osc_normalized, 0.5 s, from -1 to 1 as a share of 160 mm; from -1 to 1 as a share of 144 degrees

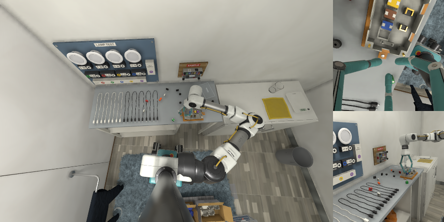R 452 -102 73, -16 13 -98, -98 6 17, 32, tips 0 -22 199, 19 11 199, -19 11 200. Base. Camera 108 5 1041, 34 4 -94, 10 -99 0

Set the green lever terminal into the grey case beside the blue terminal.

[-0.184, 0.301, -0.033, 0.071, 0.022, 0.094, 0.63, 0.000, 0.000, 0.000, 0.000, 0.000, 0.000, 0.000, 0.000, 0.000, 0.000, 0.000, 0.000]
